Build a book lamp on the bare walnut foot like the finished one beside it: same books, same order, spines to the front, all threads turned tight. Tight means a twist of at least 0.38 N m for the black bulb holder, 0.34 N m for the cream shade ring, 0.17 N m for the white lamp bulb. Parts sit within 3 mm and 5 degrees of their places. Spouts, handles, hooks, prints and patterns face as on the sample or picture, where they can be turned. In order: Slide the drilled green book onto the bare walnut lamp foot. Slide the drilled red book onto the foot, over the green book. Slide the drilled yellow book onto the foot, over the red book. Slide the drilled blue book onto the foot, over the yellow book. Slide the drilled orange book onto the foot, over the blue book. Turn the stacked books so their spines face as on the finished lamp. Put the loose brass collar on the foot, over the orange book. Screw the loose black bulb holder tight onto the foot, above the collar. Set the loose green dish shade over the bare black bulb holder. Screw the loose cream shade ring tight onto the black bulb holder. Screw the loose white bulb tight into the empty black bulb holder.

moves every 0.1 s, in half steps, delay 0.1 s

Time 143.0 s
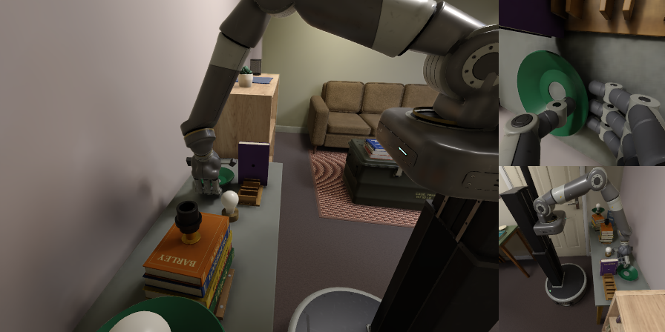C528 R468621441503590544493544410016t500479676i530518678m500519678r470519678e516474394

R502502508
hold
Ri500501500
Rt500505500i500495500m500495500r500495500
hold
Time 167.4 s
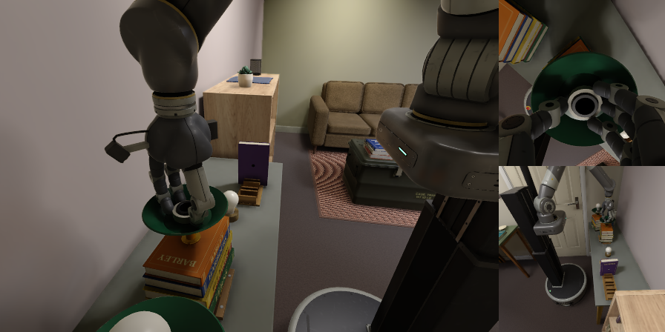C528 R475567336500600503449497586047t500468676i530524676m500538678r470520675e549433333

R498500498500610500500
R496500501500610500500
R496500501500612500500
R498500502500610500500
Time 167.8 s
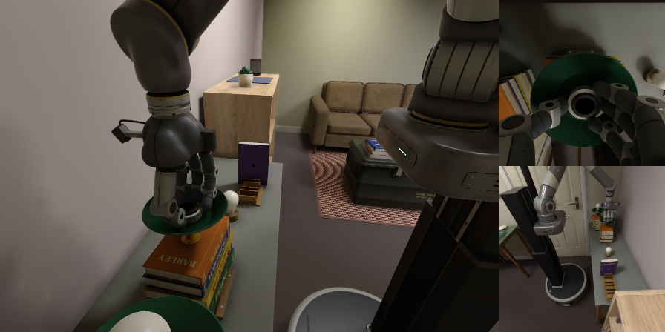C528 R474567336502600502532497595047t500468676i530524676m500538678r470520675e550438322

R498500502500604500500
R498500502500594500500
R501498504500576500500t500513497i500496499m500485497r500499500
R505496505500554500500t500501500i500499500m500498500r500499500
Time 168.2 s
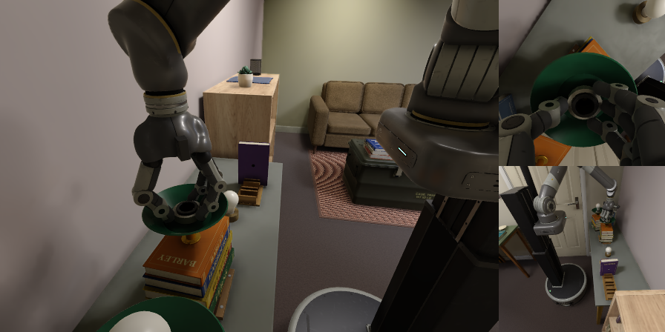C528 R473567336503600500590497543047t500468676i530524676m500538678r470520675e550444314

R509494504t500499500i500501500m500501500r500502500
R509494504500490500500t500498499i500503500m500503500r500503500
R507496505500454500500t500499499i500505500m500505500r500505500
R505498503500416500500t500496499i500511501m500507500r500512501
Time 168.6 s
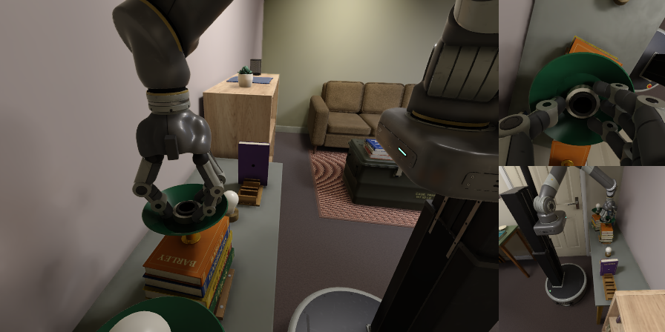C528 R474567337503600499597497523053t500463677i530525676m500539679r470521675e551445312

R502498502500392502500t500495499i500512501r500515502
R502498502500384502500t500495499i500510501m500501499r500513502
R502498502498386502500t500497500i500506501m500496500r500509502
R498500500498388500500t500499500
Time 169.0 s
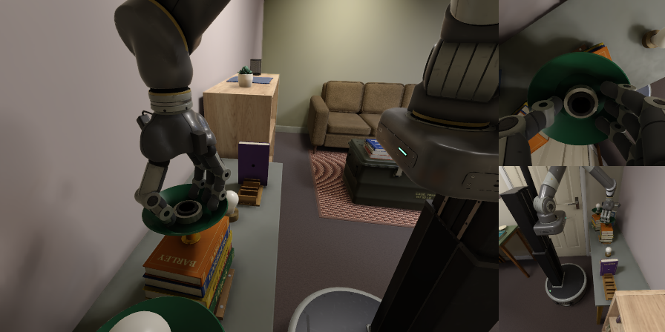C528 R474567337502600501556498583064t500458676i530537677m500545678r470535677e551439320

R498500502498390500500t500501500m500497500r500503501
R498500500496390501500i500501500
R500498500498390500500r500503500
R498500502498388500500i500501500r500502500
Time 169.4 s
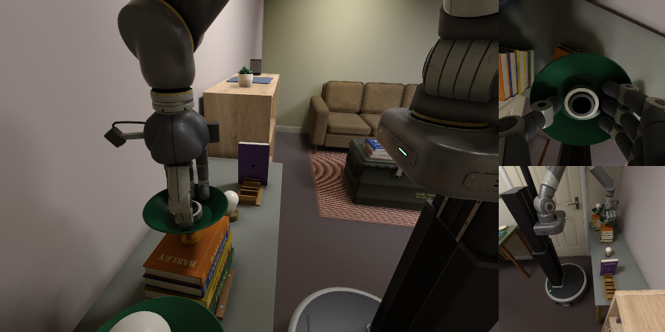C528 R474567337501600500474500596061t500457676i530539678m500541678r470539678e549434331

R500500500498390498500r500502500
R498500500500390500500e491494533
R498500500500390500500
R500500498500390498500i500501500
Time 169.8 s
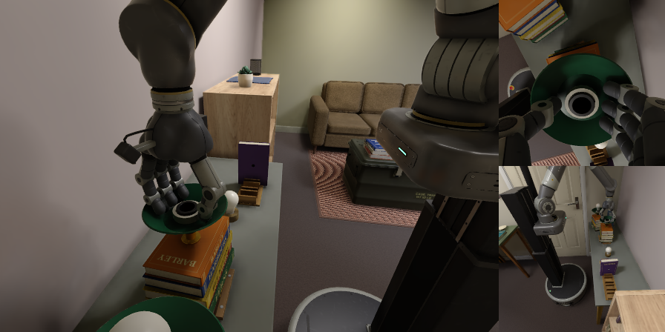C528 R474566337500600500410500543060t500457676i530540678m500541678r470540678e547431340

R500500500498390498500r500501501
R500500500498388500500r500501501
R500500500500388500500
R500500498500390500500
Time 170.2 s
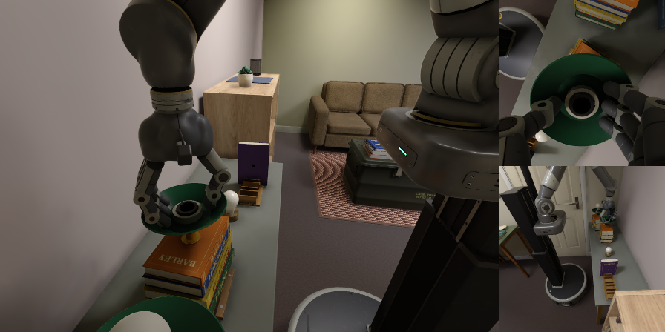C528 R474566337500600500409500459060t500457676i530540678m500541678r470540678e545430349

R500502498500390498500
R502502500500390498500
R502502500498390500500e494502528
R502502500498388500500
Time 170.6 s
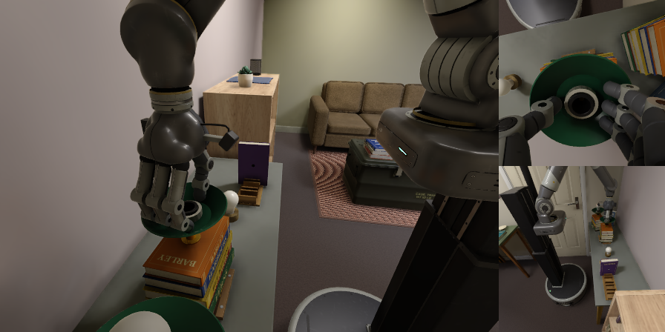C528 R474566337501600500471501404060t500458676i530540678m500541678r470540678e544431357

R502500500500388500500i500501501
R500500500500390500500r500502500
R500502500500396500500
R502502500500406500500
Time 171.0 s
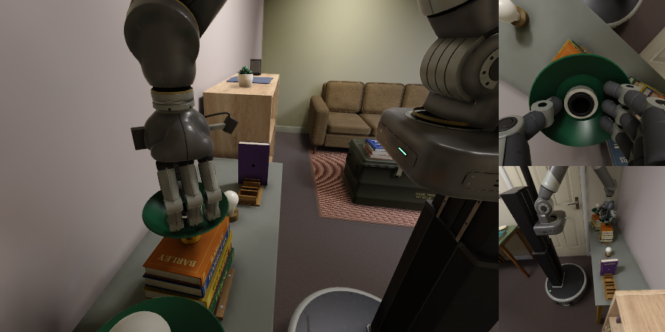C528 R474566337500600500554500416060t500458676i530540678m500541678r470540678e542431364

R500504500500424500500t500507500i500492500m500492500r500493500
R497508503500448500500t500512500i500487500m500488500r500488500
R495508503500468500500t500512500i500487500m500488500r500488500
Rt500502499i500499499m500498499r500500499
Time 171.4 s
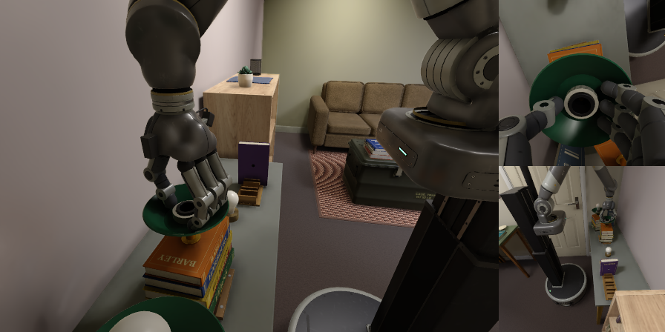C528 R474567337500600500592500460051t500462676i530534679m500536678r470535678e540433369

Rt500510497i500499498m500491497r500499498
Rt500519493i500495497m500486496r500495497
Rt500523492i500491497m500484496r500491497
R500502502500516500500t500524493i500490498m500480496r500490498
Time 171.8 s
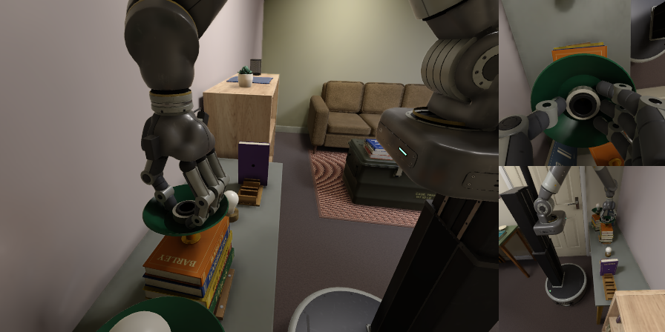C528 R473567337500600500594500466049t500465675i530528677m500537678r470529676e540433370

R502502502500544500500m500478495
R504502501502574500500t500523493i500494499m500476495
R504502501502598500500
R504502501500610500500
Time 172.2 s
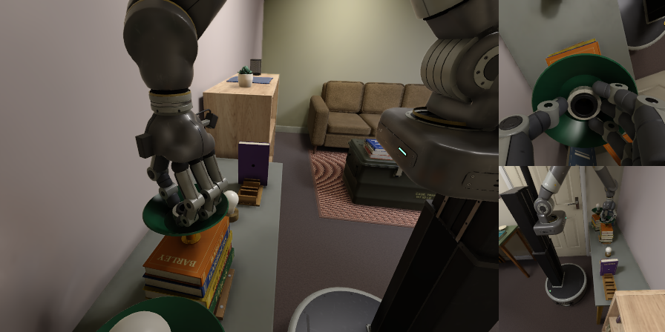C528 R473567337500600500579500439048t500467675i530523676m500538678r470522675e540433367

R504502501500614500500
R506502501500614500500e511494457
R506502499502614500500
R506502499502614500500
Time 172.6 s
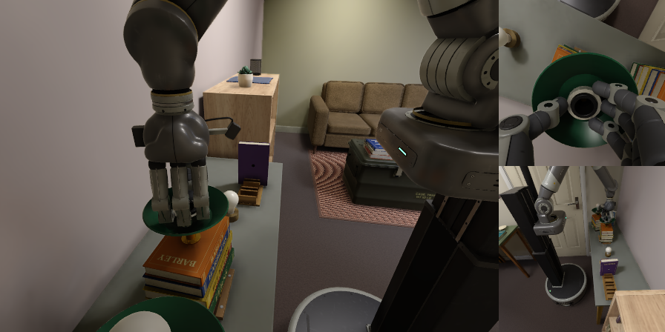C528 R473567338500600499508499400048t500467675i530523676m500538678r470522675e543431360

R506504499502616500500
R505504497502616500500
R503502497500614500500
R503502497500614500500
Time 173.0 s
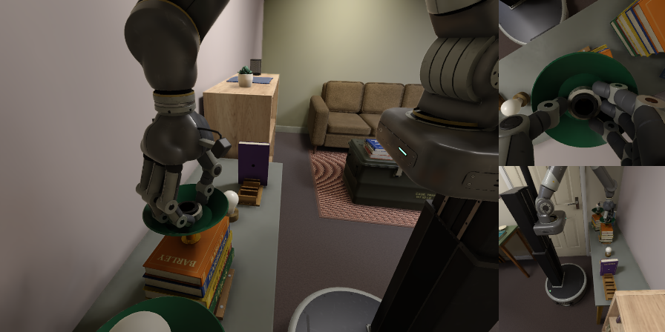C528 R474567338500600500429500430048t500467675i530523676m500538678r470522675e545431352

R503504495502614500500
R501504496502614500500
R501502496500616498500
R501504496500616498500
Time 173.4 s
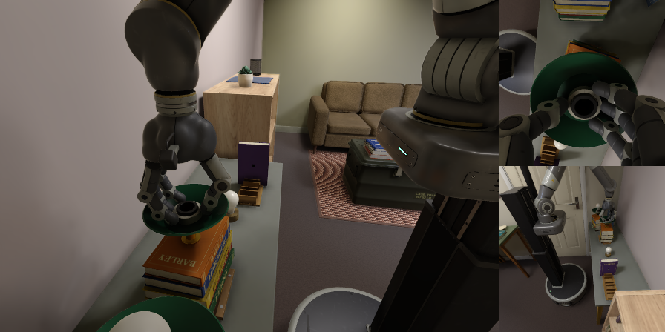C528 R475567337500600500400500508048t500467675i530524676m500538678r470522675e547431344

R499504496502614500500e507512449
R499504496502614500500
R498504498500614500500t500522493i500493498r500496499
R498504498500614500500
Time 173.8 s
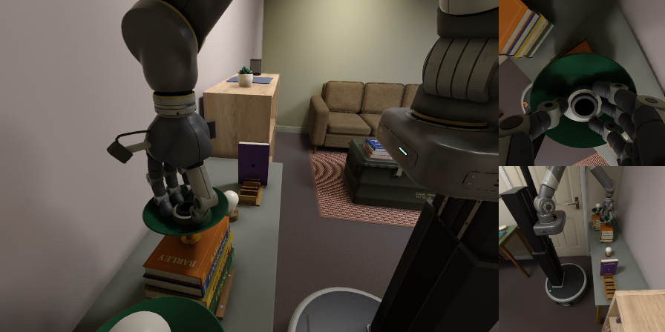C528 R474568336500600501441500581048t500468675i530524676m500539678r470522675e548433334

R498504498500614500500
R498504500500614500500
R498504500500614500500
R498504502500614500500e507532445
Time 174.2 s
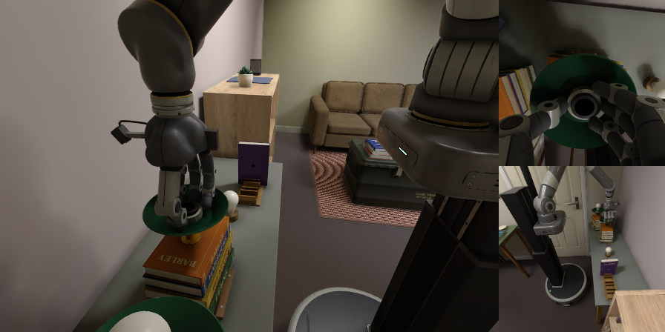C528 R474568336500600501523499597048t500467675i530523676m500538678r470522675e550437325

R498504502500616500500
R498504502500610500500
R500504502500598500500
R502500502500580500500t500513497i500496499m500487498r500498500
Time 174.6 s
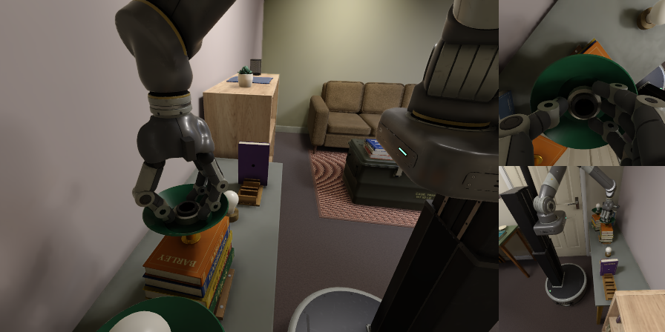C528 R473568336501600500588499547048t500467675i530523676m500538678r470522675e551444313

R506496501500556500500t500501500i500499500m500499500r500499500
R508494500500526500500t500499500i500501500m500501500r500501500
R508494500500492500500t500499499i500503500m500503500r500503500
R506494501500456500500t500499499i500505500m500505500r500505500
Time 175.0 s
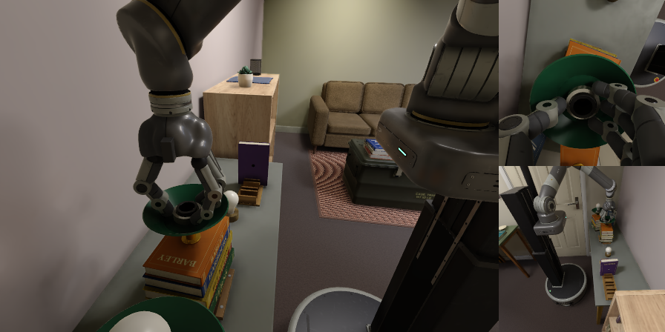C528 R474567337501600500600499508051t500464676i530523676m500538678r470521675e553447308

R502496502498420500500t500496499i500512501m500508500r500512501
R500496502498396500500t500496500i500513501m500504500r500514502
R500498500498388500500t500495500i500511501m500499500r500512502
R500498500500388500500t500497501m500496500
